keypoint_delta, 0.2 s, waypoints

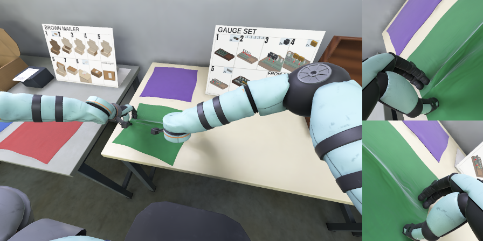R -6 502 320, 0 100 0, 26 0 97, 40, tips 13 14 105, 18 69 105, 4 64 105. L -229 503 378, 0 100 0, -25 0 -97, 24, tips 13 -23 104, 18 -59 105, 4 -61 105. Base. Head 11 46. Camera 515, -2 80 60, 100 2 0

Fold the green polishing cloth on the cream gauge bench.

R500503500501499505498499494t500502500i500495500m500498500 L500502500498500491502501508t500507500i500496500m500498500 B500500500
